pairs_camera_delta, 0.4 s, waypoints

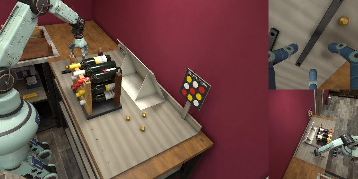R -376 -234 1367, -7 75 66, -51 -60 62, 70, tips 0 -43 147, 37 21 147, -37 21 147. Base. Camera 868, 11 -75 -65

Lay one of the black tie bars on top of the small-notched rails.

position x=-12 y=+20 z=+16 rotation rx=-0.6 ry=-1.1 rz=+1.6 grip=+1 thumb thumb_x=+0 thumb_y=+0 thumb_z=+0 index index_x=+0 index_y=+0 index_z=+0 middle middle_x=+0 middle_y=+0 middle_z=+0 | base forward=+0 left=+0 turn_left=+0.0
